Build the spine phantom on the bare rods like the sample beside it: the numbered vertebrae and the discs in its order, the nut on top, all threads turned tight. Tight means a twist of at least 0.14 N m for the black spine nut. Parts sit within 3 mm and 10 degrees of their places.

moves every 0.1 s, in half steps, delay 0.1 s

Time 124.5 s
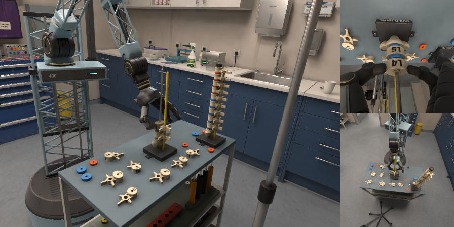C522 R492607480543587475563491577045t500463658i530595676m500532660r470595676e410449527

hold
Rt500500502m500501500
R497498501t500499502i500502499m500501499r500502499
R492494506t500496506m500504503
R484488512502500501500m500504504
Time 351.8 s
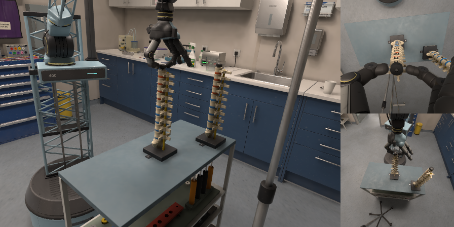C522 R492544480499600499563501577038t500468658i530625657m500529660r470624657e392439524

R498500499501406498500
R497500501500406500500
R498500499500406500500
R498500499500406500500
R496498499500406500500
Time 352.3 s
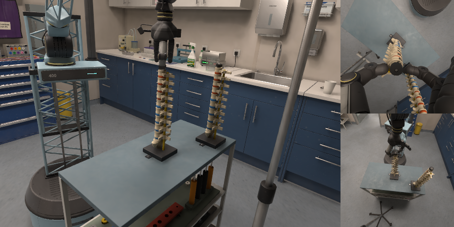C522 R491544480499600499484501599038t500468658i530625657m500529660r470624657e388441517

R498500499500406500500
R500500500502406501500e483520461
R500500500502408501500
R499500497500420500500
R499500497500438500500
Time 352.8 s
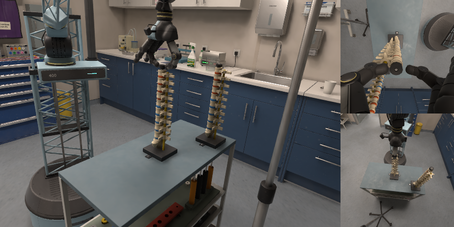C522 R491544480499600499416499554038t500468658i530625657m500529660r470624657e384446508

R499500502500466500500
hold
hold
hold
R498500499500500500500t500504500m500497500
